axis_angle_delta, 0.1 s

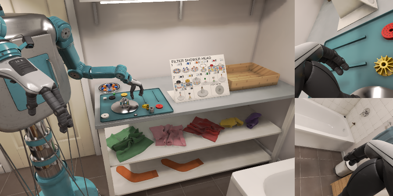R 524 -216 1229, 0 0 -100, 100 0 0, 96, tips 15 -12 123, 21 106 124, 4 106 125. L 268 553 867, -1 -1 -100, -27 -96 1, 53, tips 15 -13 124, 24 -80 125, 7 -81 125. Base. Camera 898 -427 1465, -43 77 -47, 88 48 -3

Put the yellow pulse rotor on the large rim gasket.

right position: 0.0 0.0 0.0
left position: 5.2 -0.8 -0.8; rotation: 0.09 -0.09 -0.99 5.7; gripper: 5.3; thumb: 0.0 0.0 0.0; index: 0.0 -0.1 0.0; middle: 0.0 0.0 0.0
base: 0.0 0.0 0.0
